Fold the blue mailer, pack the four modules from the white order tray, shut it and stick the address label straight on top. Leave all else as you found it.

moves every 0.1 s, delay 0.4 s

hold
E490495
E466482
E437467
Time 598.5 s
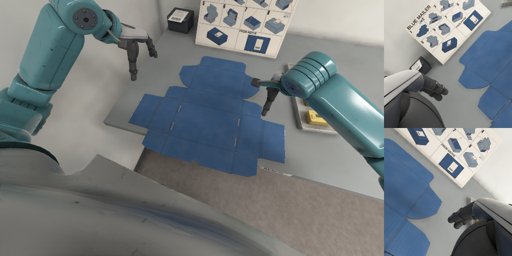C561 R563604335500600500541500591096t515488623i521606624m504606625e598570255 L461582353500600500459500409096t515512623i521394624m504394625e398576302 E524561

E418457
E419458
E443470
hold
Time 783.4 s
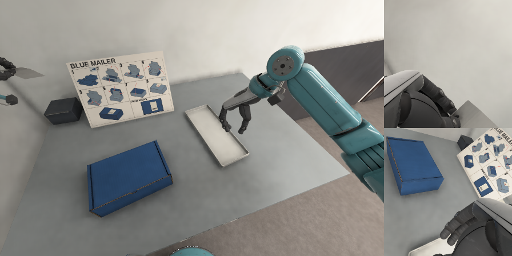C548 R532594331511596474416523549026t515527625i521567626m504568625e593572287 L341567380479552583513585449000t515459624i521447625m504448625e373569259 E500548

R500482500e497479497 L500481501e503478502
R500486501e497482496 L500487501e504480502
R500492501e497489497 L500493500e503487501
hold
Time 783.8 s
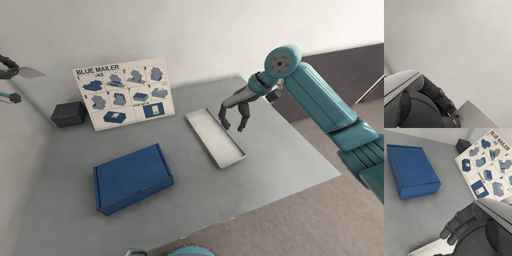C548 R532594334511596473416523549026t515527625i521567626m504568625e592572289 L341568383479553582513585449000t515459624i521447625m504448625e374568262 E500548

hold
L500500501t502493498i500506498
hold
hold
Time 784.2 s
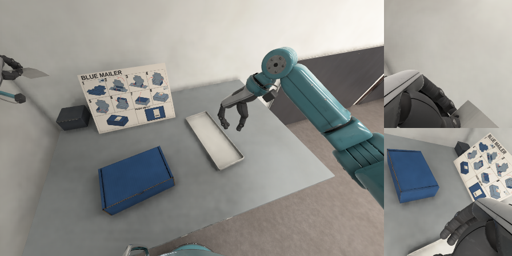C548 R532596336511596473416523549026t515527625i521567626m504568625e590572289 L341571385479553582513585449000t515459624i521447625m504448625e376567265 E500548

R496515502 L510502487495497502500
R492530504 L519504474491494504500
R489539504 L526505465489492505500
R488542505 L533505465488491505500
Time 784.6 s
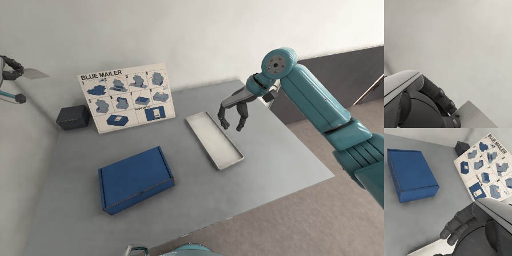C548 R532596336511596473416523549026t515527625i521567626m504568625e590572289 L341571385479553582513585449000t516459624i522448625m505448625e376567265 E500548

R487547506 L541506467487490505500
R487549507 L547507472488491504500
R489542505500499500500 L551507477490492502500
R494523503 L554507483492493501500
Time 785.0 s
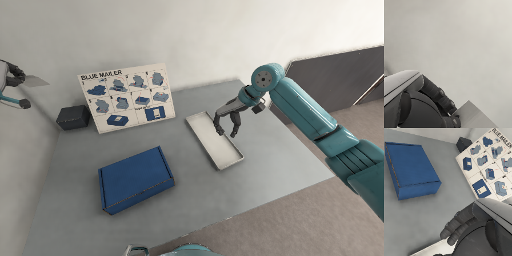C548 R528611338511596473416524549026t515527625i521567626m504568625e587578288 L350573372468563571514577438000t516459624i522448625m505448625e375577252 E500548

L556507488494495501500
L557507492496497500500
L557508494497497499500e525517518
R500500500 L556509497
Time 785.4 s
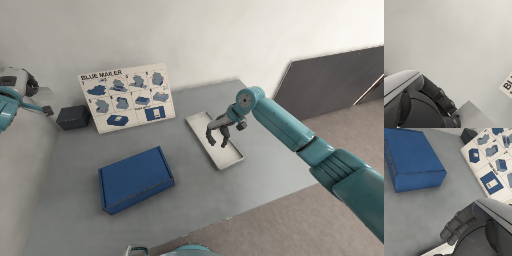C548 R524627340511595472416524548026t515527625i521567626m504568625e582583287 L368576362458570558518569430000t516459624i522448625m505448625e378584249 E500548

L556509498499500499500
L556509499
L556510499500501498500
L556511499502502497500e532514511
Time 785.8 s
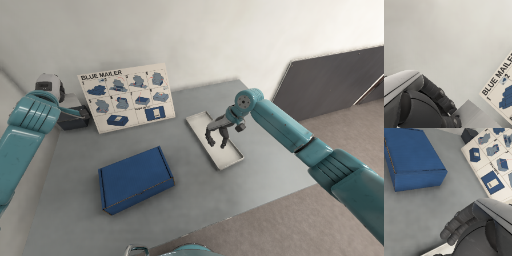C548 R524627340511596473416524548026t515527625i521567626m504568625e581583286 L394580358455573552522565427000t517459624i522448625m505448625e391594256 E500548

L555512499503503497500
L554512498503504498500
L554513497503505498500
L554515495504506498500e526511497
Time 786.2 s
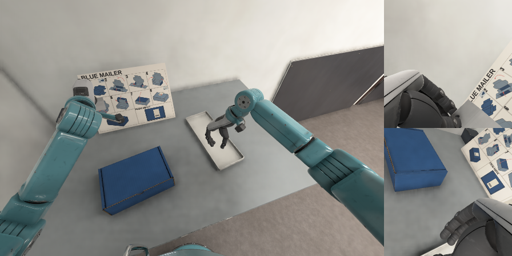C548 R524627340511596473416524548026t515527625i521567626m504568625e581583286 L417584357458574553523565427000t517459624i522448625m505448625e405601262 E500548

L554516494505507497500t500492497m500502499e523510494
L553517493505508497500e521509491
L552518491506509497500e518508489
L550520488506510497500e511506491
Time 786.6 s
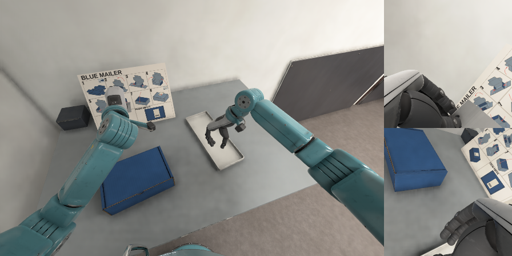C548 R524627340511596473416524548026t515527625i521567626m504568625e581583286 L437589356463572558520568429000t517459624i522448625m505448625e415605262 E500548

L549522485507510498500e508506490
L548522483507511498500e508506487
L547523481507512498500e508506485
L545525478507513498500e505505485
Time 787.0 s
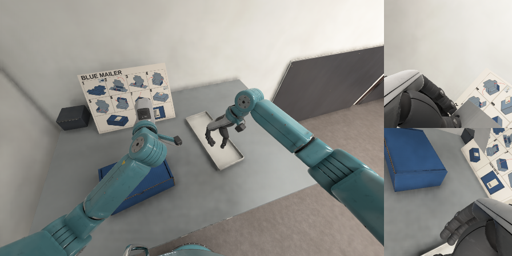C548 R524627340511596473416524548026t515527625i521567626m504568625e581583286 L460596352473568568515572433000t517459624i522448625m504448625e424608259 E500548

L543526475508514498500e502505486
L541526473508514498500e500504487
L533523475506512499500
L518513486503507500500
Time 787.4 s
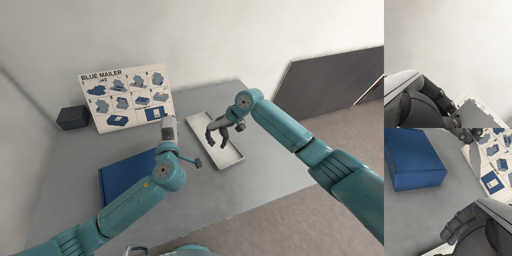C548 R524627340511596473416524548026t515527625i521567626m504568625e581583286 L480605345487562578507579439000t517459624i522448625m504448625e428611254 E500548

L506504496501503500500
R500500500
Lt499493497
L499500500
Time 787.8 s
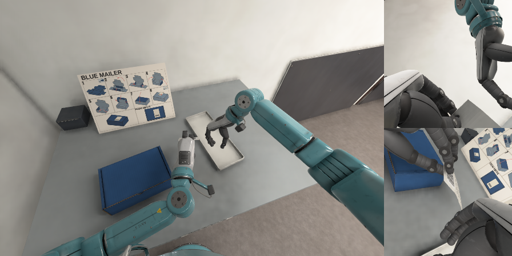C548 R524627340511596473416524548026t515527625i521567626m504568625e581583286 L497615335502553585498585447000t517459624i522448625m504448625e429613248 E500548

hold
B500500503
B499499511
B498498525
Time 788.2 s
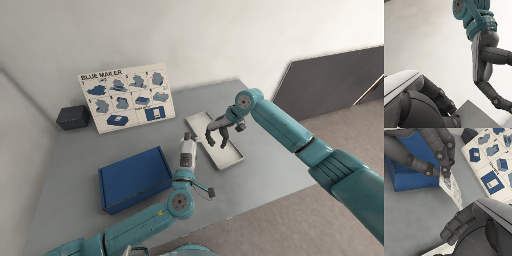C548 R524627340511596473416524548026t515527625i521567626m504568625e581583286 L497615335503553585498585447000t516460624i522448625m504448625e429613248 E500548

B496497540
B495496553
B494495562
B494494568
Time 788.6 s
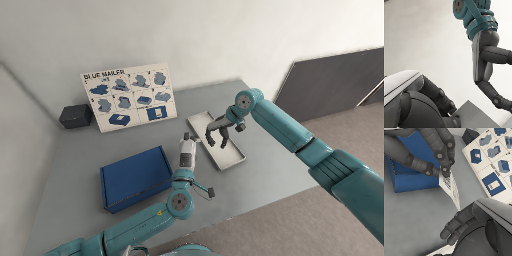C548 R524627340511596473416524548026t515527625i521567626m504568625e581583286 L497615335503553585498585447000t516460624i522448625m504448625e428613248 E500548

B494494571
B494494571
B494495567
B495495560
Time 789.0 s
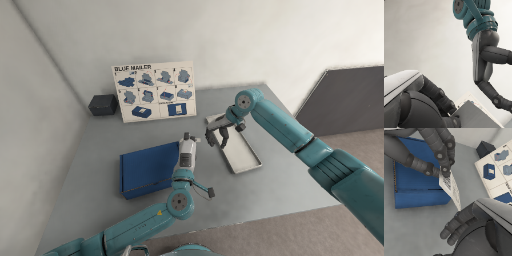C548 R524627340511596473416524548026t515527625i521567626m504568625e583583285 L497615335503553585498585447000t516460624i522448625m504448625e429613250 E500548

B496496550
B497497537
B498498523
hold
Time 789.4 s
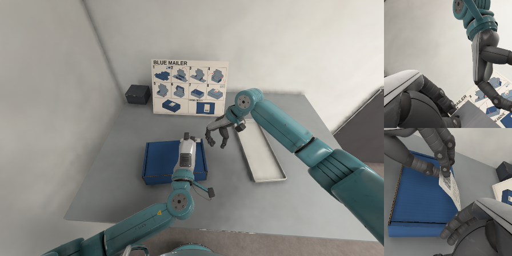C548 R524627340511596473416524548026t515527625i521567626m504568625e583583285 L497615335503553585498585447000t516460624i522448625m504448625e429613250 E500548

hold
hold
hold
hold
